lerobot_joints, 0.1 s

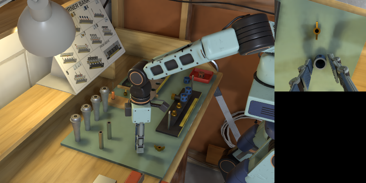R joints -80 66 -57 98 66 57 147, 417 342 40, 0 0 -100, -50 87 0, 41. Torso joints 378. Base. Camera 55 1199 835, 34 -78 -53, -91 -41 2
{"j1.pos": -80.4, "j2.pos": 65.6, "j3.pos": -57.1, "j4.pos": 97.8, "j5.pos": 65.9, "j6.pos": 56.9, "j7.pos": 147.3, "grip.pos": 29, "t1.pos": 377.9, "forward.pos": 0.0, "left.pos": 0.0, "turn_left.pos": 0.0}

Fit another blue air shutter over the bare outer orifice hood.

{"j1.pos": -80.4, "j2.pos": 65.6, "j3.pos": -57.1, "j4.pos": 97.8, "j5.pos": 65.9, "j6.pos": 56.9, "j7.pos": 147.3, "grip.pos": 0, "t1.pos": 378.0, "forward.pos": -0.1, "left.pos": 0.1, "turn_left.pos": 0.0}
